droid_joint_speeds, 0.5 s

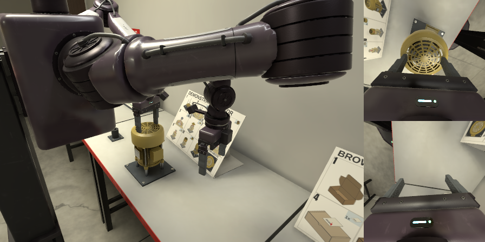R joints 117 60 -125 130 -73 3 51, 358 -238 243, 0 0 -100, 96 27 0, 110. L joints 114 31 -123 129 -62 4 109, 338 114 225, 0 0 -100, -96 -28 0, 89. Torso joints 863. Base. Camera -60 -602 635, 57 70 -43, 78 -62 2

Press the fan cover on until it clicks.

[0.01, 0.02, 0.00, 0.04, 0.00, -0.02, 0.02, 0.00, 0.36, 0.29, 0.08, 0.15, -0.17, 0.34, -0.11, 0.00, 0.003, 0.001, -0.001, 0.000]
